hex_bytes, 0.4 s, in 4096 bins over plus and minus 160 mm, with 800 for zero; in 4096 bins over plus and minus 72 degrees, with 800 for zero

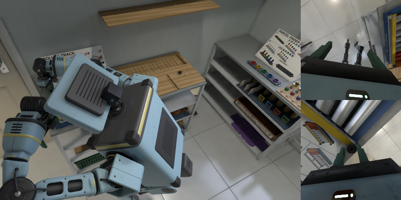R -597 997 919, 0 100 0, -18 0 -98, 36. L -398 815 478, 0 100 0, 18 0 98, 110. Base. Camera 1880, 5 75 66, 100 -7 0

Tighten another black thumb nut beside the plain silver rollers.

8017FE8028027FCD34C46800800800800800800000800800800
